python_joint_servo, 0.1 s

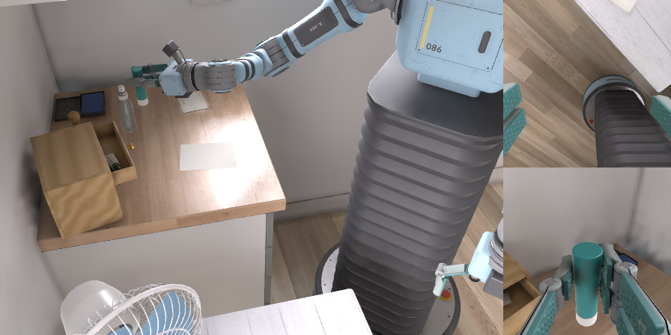R joints 15 45 98 152 92 69, 389 -635 228, 17 -95 -25, -99 -17 0, 23. L joints 68 0 46 0 -115 0, 552 212 173, 0 0 -100, 0 -100 0, 120. Torso joints 412. Camera 1094 135 862, -62 -40 -68, -53 85 0
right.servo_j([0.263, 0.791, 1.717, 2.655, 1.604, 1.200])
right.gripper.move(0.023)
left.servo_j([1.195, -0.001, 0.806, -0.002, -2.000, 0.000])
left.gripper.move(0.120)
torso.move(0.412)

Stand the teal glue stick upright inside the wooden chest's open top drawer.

right.servo_j([0.416, 0.693, 1.540, 2.588, 1.427, 1.121])
right.gripper.move(0.018)
left.servo_j([1.196, 0.000, 0.804, -0.001, -2.000, 0.000])
